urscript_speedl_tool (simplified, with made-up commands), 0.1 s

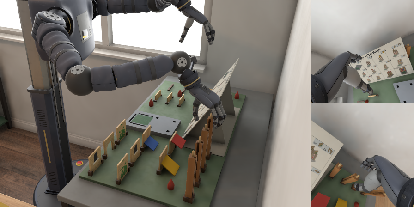R 185 555 904, 0 100 0, 93 0 -37, 55, tips 15 12 125, 21 82 126, 4 82 125, -12 82 122, -27 82 109. L 172 383 1234, 0 100 0, -99 0 17, 96, tips 15 12 123, 21 -106 124, 4 -106 125, -13 -107 122, -28 -104 102. Base. Camera 784, 1 48 88, 100 -2 0

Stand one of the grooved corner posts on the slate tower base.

right: speedl(in_tool([0.000, 0.003, 0.004, 0.00, 0.00, 0.00]), a=5)
right: rq_move(158)
right: set_thumb([0.000, 0.031, 0.000])
right: set_index([0.000, -0.031, 0.000])
right: set_middle([0.000, -0.015, 0.000])
right: set_ring([0.000, 0.016, 0.000])
right: set_little([0.005, 0.013, 0.004])
left: speedl(in_tool([0.000, 0.000, 0.000, 0.00, 0.00, 0.00]), a=5)
left: rq_move(0)
left: set_thumb([0.000, 0.000, 0.000])
left: set_index([0.000, 0.000, 0.000])
left: set_middle([0.000, 0.000, 0.000])
left: set_ring([0.000, 0.000, 0.000])
left: set_little([0.000, 0.000, 0.000])
set_base([0.000, 0.000, 0.00])
